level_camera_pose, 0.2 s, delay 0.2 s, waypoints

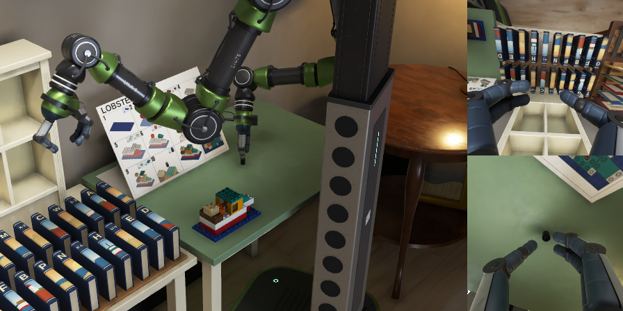R 37 1177 1992, 0 100 0, 9 0 100, 24, tips 0 -21 145, 12 20 147, -12 20 147. L -389 839 1432, 0 100 0, -70 0 -72, 42, tips 0 30 130, 12 -29 130, -12 -29 130. Base. Camera 1967, 0 51 86, 100 -1 0
R509794748500600500509500600024t500500500i500500500m500500500 L403710608500600500430500428042t500500500i500500500m500500500 B500500500

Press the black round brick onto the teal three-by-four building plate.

R510797748500600500509500600024 L403710608500600500431500428043
